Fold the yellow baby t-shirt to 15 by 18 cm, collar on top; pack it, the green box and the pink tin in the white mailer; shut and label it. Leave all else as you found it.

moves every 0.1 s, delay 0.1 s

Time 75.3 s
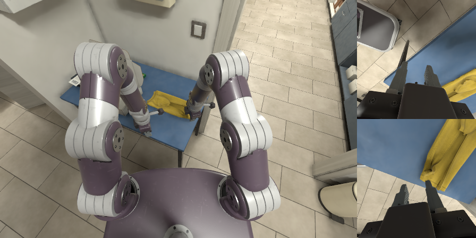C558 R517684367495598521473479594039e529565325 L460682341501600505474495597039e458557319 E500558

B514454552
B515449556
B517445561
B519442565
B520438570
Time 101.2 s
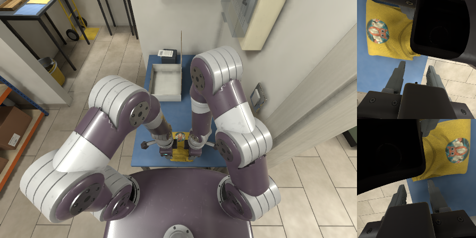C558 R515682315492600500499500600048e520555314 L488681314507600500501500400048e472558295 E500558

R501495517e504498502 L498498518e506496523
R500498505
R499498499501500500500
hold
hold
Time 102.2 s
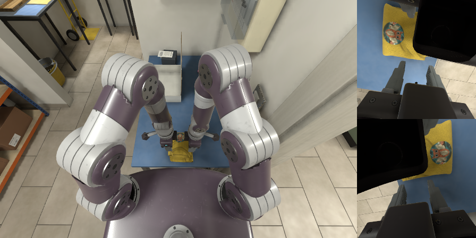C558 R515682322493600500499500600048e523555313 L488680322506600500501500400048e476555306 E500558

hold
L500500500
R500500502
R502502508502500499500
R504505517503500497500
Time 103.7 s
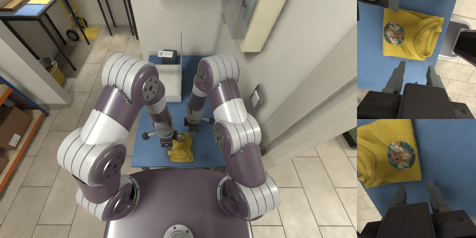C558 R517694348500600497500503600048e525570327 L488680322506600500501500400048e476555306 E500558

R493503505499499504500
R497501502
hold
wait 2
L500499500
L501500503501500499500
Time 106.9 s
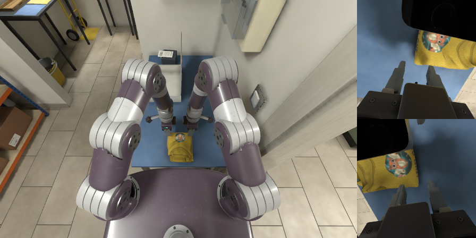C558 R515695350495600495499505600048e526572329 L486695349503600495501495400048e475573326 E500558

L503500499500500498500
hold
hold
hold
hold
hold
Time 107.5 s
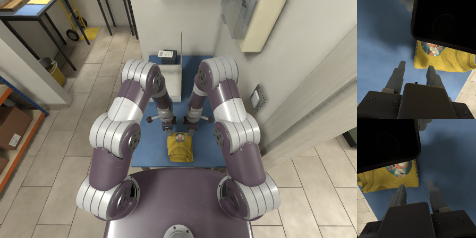C558 R515695350495600495499505600048e526572329 L487695349505600495501495400048e475574327 E500558

hold
L500499498
hold
L500499499
hold
R500500499500500500497 L500500499500500500497
R500502499 L500502499
R500503499500500500492 L500503499500500500492
R500504499 L500504498
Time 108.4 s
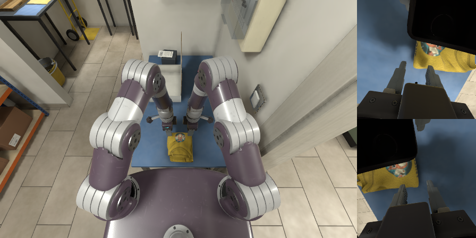C558 R515696350495600495499505600039e525573330 L487696349505600495501495400039e475574327 E500558

R500505498 L500505498
R500505498 L500505499
R500505499500500501500 L501505499500501500500
R500505499 L501505499
R500505499 L500505499
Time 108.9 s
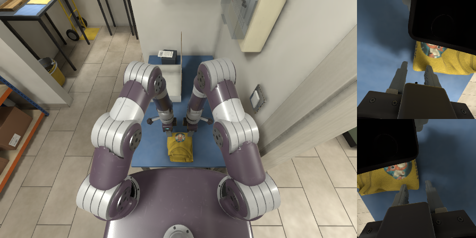C558 R515699349494600494499506600039e525576331 L487699349505600494500494400039e475577328 E500558

R500505499 L500505499
R500504499 L500504499
R500504499 L500504499
R500505499 L500505499
R500505499 L500505499
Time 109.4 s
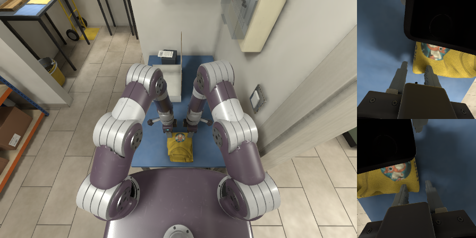C558 R515702349494600494499506600039e525578332 L487702349505600495500494400039e476579329 E500558

R500505499 L500505499
R500505499 L500504499
R500504499 L500504500
R500503499 L500504500
R500502499
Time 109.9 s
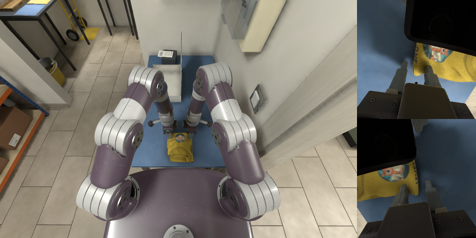C558 R515705349494600494499505600039e525581333 L487705349505600494500494400039e476582330 E500558

hold
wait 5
R500500499 L500500499
R500501499 L500501499
L500502499
R499501499 L500502499
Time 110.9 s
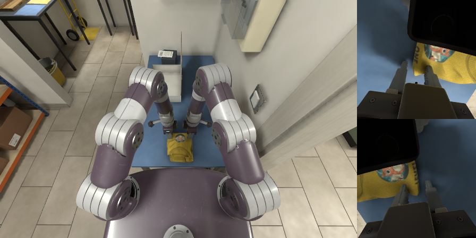C558 R515706349494600494499506600039e525582333 L487706349505600494500494400039e476583330 E500558

hold
R500501499 L500501499
hold
R500501500 L500501499
R500502500 L500502499
hold
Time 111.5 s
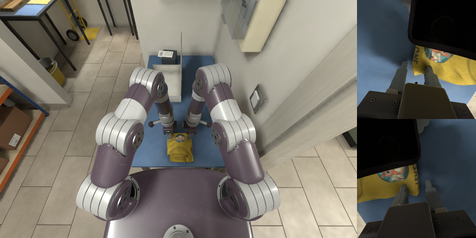C558 R515706350494600494499506600039e525582334 L487707349505600494500494400039e476583330 E500558

R500501499
R500501499500500500494 L499502498500500500494
R500502498
R500502498501500500495 L500502497501500500495
R500501497 L500502496
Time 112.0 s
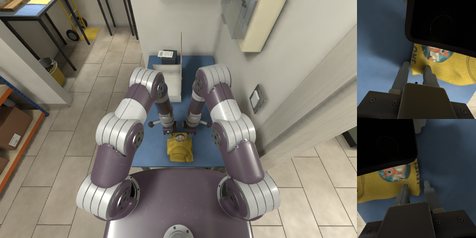C558 R515706349494600494499506600033e525582334 L487707349505600494500494400033e476583331 E500558

R500501497500500500495 L500502496500499500494
R500502497 L500502496
R500502497501500500494 L500502496500500501494
R500501496 L500502496
R500502496500500499494 L500502496500500500494
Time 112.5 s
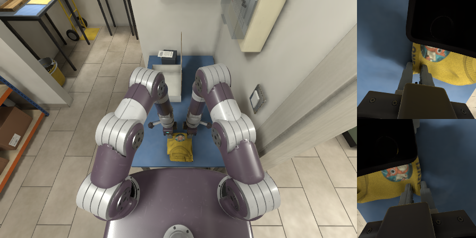C558 R515706348494600494499506600019e524582334 L487707348505600494501494400019e477583330 E500558

R500502496 L500502495
R500501496500500500494 L499502495500500500494
R500502496 L499502495
R500502496500500500494 L500502495500500500494
R500502496500500500494 L500502495500500500494
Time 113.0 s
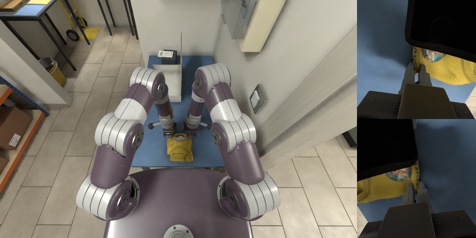C558 R515706347494600495500505600011e524581333 L487706346505600495500495400012e477582330 E500558

R500502496
L499502497
hold
hold
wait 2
R500497496 L499498496
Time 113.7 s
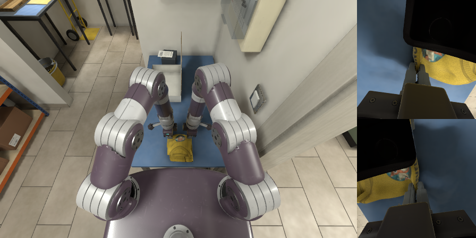C558 R515706346494600495500505600007e524581333 L487706345506600495500495400008e477582329 E500558

R500492495 L499493495
R500486494 L500486493
R500481493 L500481493
R500479493 L499479493
R500479494 L499478494
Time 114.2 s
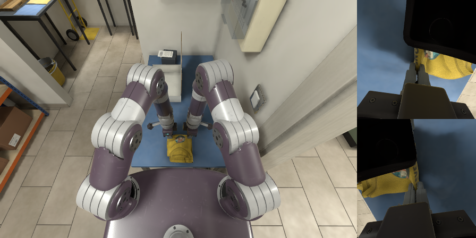C558 R515700344494600495499505600006e524575330 L487701343505600495500495400008e477577326 E500558

R500479494 L500479495
R500479494 L500479495
R501479495 L500478496
R501479496 L500478496
R500479497 L500479496
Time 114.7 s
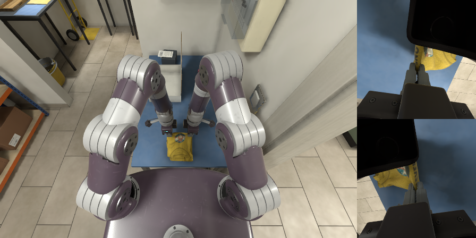C558 R515689341494600495500505600006e525565324 L487689341505600495500495400008e475566321 E500558

R500478498 L500479497
R500478498 L500478498
R500479497 L500478498
R500479497 L500478498
R500478498 L500478498
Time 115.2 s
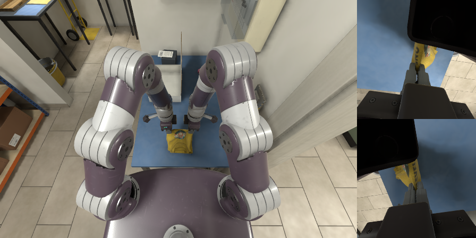C558 R515677340494600495500505600006e528556317 L487677340506600495500495400008e473557315 E500558

R500478498 L500478497
R500478498 L500479498
R500479499 L500479499
R500479500 L499479500
R500479501 L499479501
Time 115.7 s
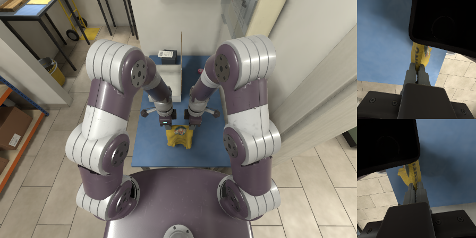C558 R515666340494600495500505600006e530548310 L487666340506600495500495400008e470549308 E500558

R499479503 L500479502
R500480505 L500480504
R500480506 L500480506
R500480507 L500480508
R500480509 L500480509
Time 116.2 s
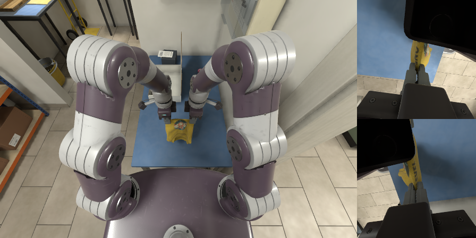C558 R515654342494600495500505600006e533543304 L487655342506600495500495400008e468544302 E500558

R500482509 L500481509
R500484508 L499484508
R500488506 L499488506
R500492504 L500491504
R500495502
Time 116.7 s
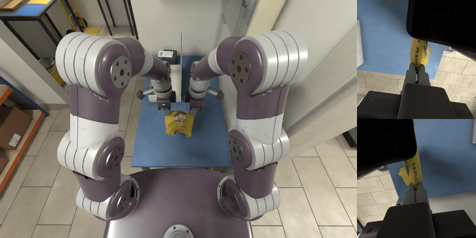C558 R515645348495600495500505600006e534541301 L487645347506600495500495400008e466542300 E500558

hold
hold
L500499499
hold
hold
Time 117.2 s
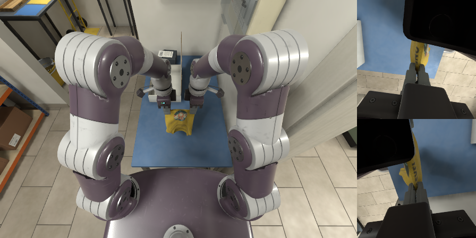C558 R515644348495600495500505600006e534541301 L487645347506600495500495400008e466542300 E500558

hold
hold
hold
hold
hold
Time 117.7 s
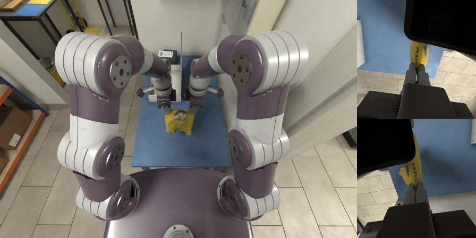C558 R515644348495600495500505600006e535541301 L487645347506600495500495400008e466542300 E500558

hold
hold
hold
hold
B498500500
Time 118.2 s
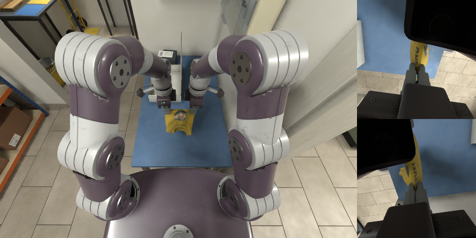C558 R515644348495600495500505600006e535541301 L487645347506600495500495400008e466542300 E500558

B488501499
B473502498
B461502498
B459502498
R500498496 B466502498
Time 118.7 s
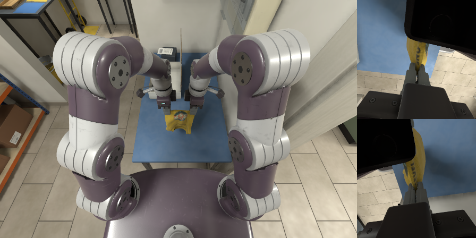C558 R515644347495600495500505600006e535541297 L487644346506600495500495400008e466542296 E500558

B481501499
B495502498
B500507492
B499514485
L498498496500500500500 B496521477
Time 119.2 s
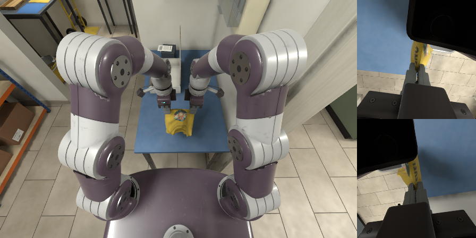C558 R515645348494600494500506600006e534541301 L487645348505600494500494400008e465542300 E500558

B493527470
B490534464
B490539458
B490545451
B489550446
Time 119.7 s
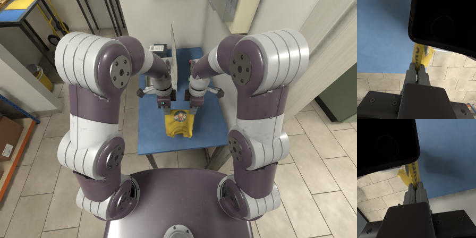C558 R515644348494600495500505600006e534541302 L487644348505600495500495400008e466542301 E500558

B488554442
B487558436
B487562433
B486565430
B486567427
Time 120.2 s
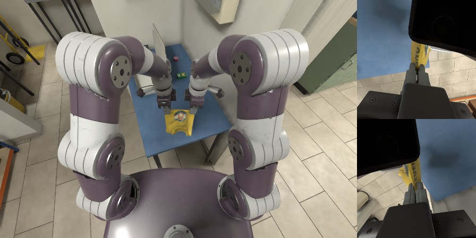C558 R515644348494600495500505600006e532541300 L487644348505600495500494400007e464542301 E500558

B486569425
B486569425
B485570424
B485570424
B486569425
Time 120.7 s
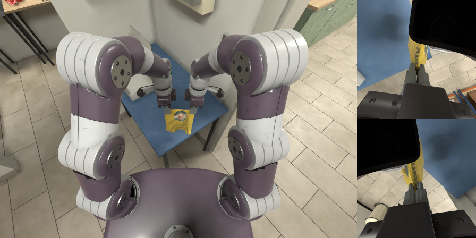C558 R515644348494600495500505600006e532541300 L487645348505600494501494400007e464542301 E500558

B486567427
B486565430
B487562433
B488559436
B488555441
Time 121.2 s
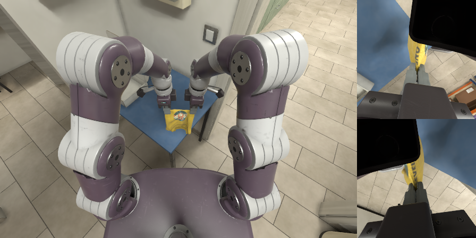C558 R515644348495600495500505600006e533541300 L487645348505600494500494400007e465542301 E500558

B488550446
B490545451
B491539457
B492534463
B493528470
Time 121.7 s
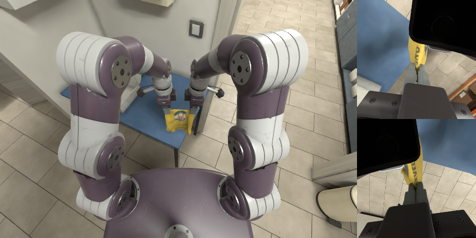C558 R515644348495600495500505600006e534541301 L487645348505600494500494400007e466542301 E500558

B495521477
B496514484
B498508491
B499504497
B501506498
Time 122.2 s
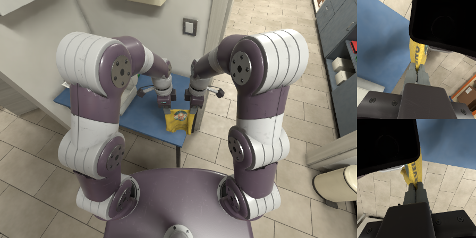C558 R515644348495600495500505600006e535541302 L488645348506600494500494400007e467542301 E500558

B502512496
B503520493
B505527491
B506533489
B507539487
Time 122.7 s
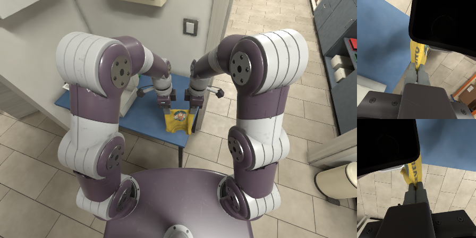C558 R514644348494600495500505600006e533541302 L487645348505600494501494400007e465542301 E500558

B508545485
B509551483
B510555482
B511559481
B512563479
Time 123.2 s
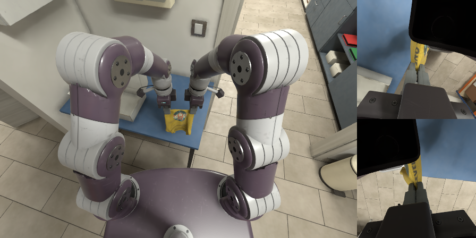C558 R515644348494600495499505600006e531541302 L487645348505600494501494400007e463542302 E500558

B512565478
B513568477
B513569477
B513570477
B513571476
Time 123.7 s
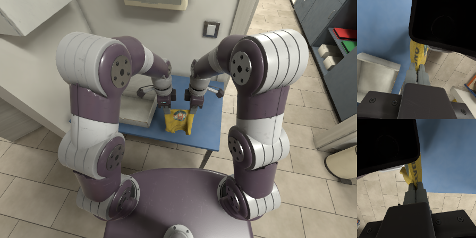C558 R515644348495600495500505600006e535541302 L487645348505600494501494400007e466542301 E500558

R500499499500500500490 B513570476
B513568477
B512566478
B512563479
R501499499 B511560480
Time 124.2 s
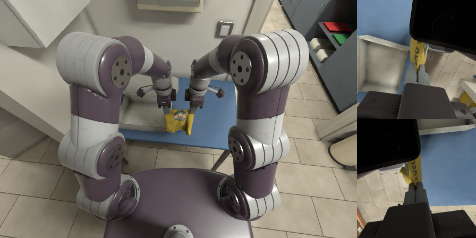C558 R515644348495600495499505600005e532541302 L487645348505600494500494400007e464542301 E500558

B510557481
B509551483
B509546485
B507541486
B506535488
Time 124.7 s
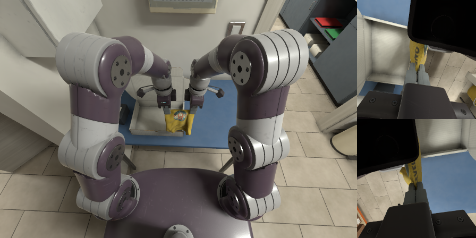C558 R515644348495600495499505600005e535541301 L487645348506600494500494400007e467542301 E500558

B505529490
B504521493
B502515495
B501508498
hold
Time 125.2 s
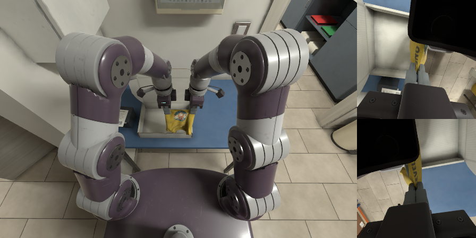C558 R515644348495600495499505600005e536541301 L488645347506600494500494400007e467542300 E500558

hold
hold
hold
hold
hold
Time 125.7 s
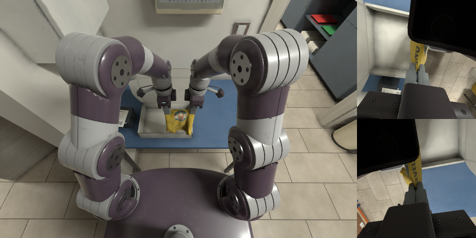C558 R515644348494600495499505600005e534541301 L487645348505600494501494400007e466542300 E500558

hold
hold
hold
hold
hold
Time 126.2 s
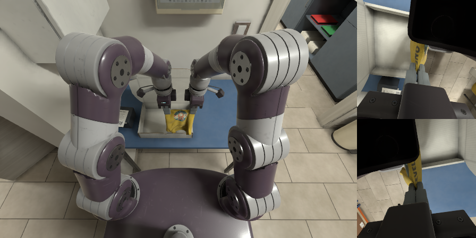C558 R515644348494600495499505600005e534541301 L487645348505600494501494400007e466542300 E500558

hold
hold
hold
hold
hold
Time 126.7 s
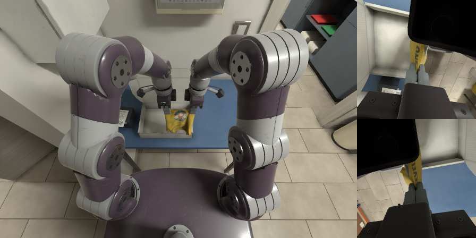C558 R515644348494600495499505600005e535541301 L487645348505600494501494400007e466542300 E500558

hold
R499501495 L499501495501500501500
R497503492501500499500 L497503492
R496506488502500498500 L496506488502500502500
R495508486503500497500 L494509486503500502500
R495510488503500497500 L494510488503500503500
